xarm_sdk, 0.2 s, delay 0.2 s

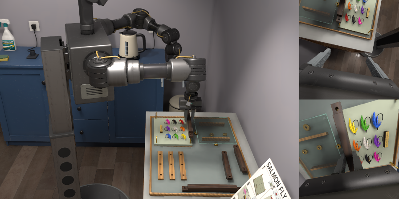R 526 -125 908, 0 0 -100, -96 27 0, 21. L 527 148 972, -12 -43 -90, -96 27 0, 110. Base. Camera -81 -1517 1850, 24 84 -48, 96 -26 1
right.set_servo_cartesian([526.2, -124.7, 908.1, 179.9, -0.1, -105.6])
right.set_gripper_position(163)
left.set_servo_cartesian([527.5, 148.4, 972.5, -180.0, -26.3, -105.4])
left.set_gripper_position(850)
base.move(0.0, 0.0, 0.0)

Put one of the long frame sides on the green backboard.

right.set_servo_cartesian([526.8, -126.3, 905.0, 179.9, 0.0, -105.6])
right.set_gripper_position(0)
left.set_servo_cartesian([527.6, 148.2, 972.5, -180.0, -26.3, -105.4])
